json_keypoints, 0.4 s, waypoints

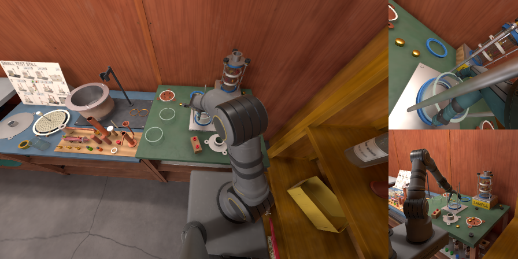R 512 142 76, 1 0 -100, 91 -41 1, 81, tips 13 -15 101, 18 92 103, 4 90 106. Base. Camera 9 164 667, 54 3 -84, 6 -100 0
{"arm": {"points": [510.8, 141.7, 195.8, 466.5, 162.6, 75.2, 558.3, 121.5, 76.3], "thumb": [12.7, -15.2, 101.0], "index": [18.0, 91.8, 103.2], "middle": [3.7, 89.8, 105.9]}, "base": [0.0, 0.0, 0.000]}

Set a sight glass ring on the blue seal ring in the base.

{"arm": {"points": [508.1, 140.5, 194.3, 469.0, 162.1, 72.5, 558.6, 122.0, 76.3], "thumb": [10.5, -9.2, 102.8], "index": [17.0, 81.5, 106.0], "middle": [4.5, 83.5, 106.7]}, "base": [0.1, 0.0, 0.000]}
